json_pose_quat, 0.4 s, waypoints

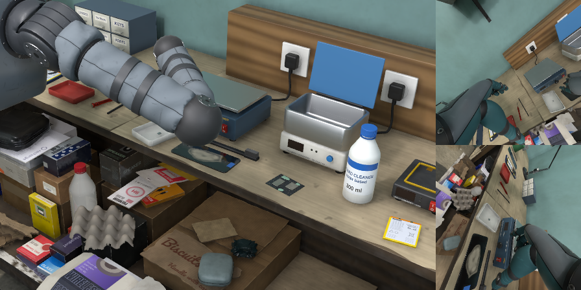R 415 -184 132, 45 -26 -85, 42 90 -5, 72, tips 15 -12 123, 16 105 124, 6 44 74, -10 40 66, -22 39 60. L 380 36 367, 0 0 -100, -100 0 0, 96, tips 15 12 123, 21 -106 124, 4 -106 125, -13 -107 122, -28 -104 102. Camera -532 -940 746, 70 50 -51, 59 -81 3
{"right": {"position": [0.415, -0.184, 0.132], "rotation": [0.258, 0.203, 0.941, -0.082], "gripper": 0.072, "thumb": [0.015, -0.012, 0.123], "index": [0.016, 0.105, 0.124], "middle": [0.006, 0.044, 0.074], "ring": [-0.010, 0.040, 0.066], "little": [-0.022, 0.039, 0.060]}, "left": {"position": [0.380, 0.036, 0.367], "rotation": [0.000, 0.707, -0.707, -0.001], "gripper": 0.096, "thumb": [0.015, 0.012, 0.123], "index": [0.021, -0.106, 0.124], "middle": [0.004, -0.106, 0.125], "ring": [-0.013, -0.107, 0.122], "little": [-0.028, -0.104, 0.102]}}

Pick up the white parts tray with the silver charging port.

{"right": {"position": [0.395, -0.058, 0.053], "rotation": [0.407, 0.080, 0.909, -0.034], "index": [0.016, 0.106, 0.124], "middle": [0.006, 0.043, 0.075], "little": [-0.021, 0.039, 0.059]}, "left": {"position": [0.381, 0.037, 0.367], "rotation": [0.000, 0.707, -0.707, 0.000]}}
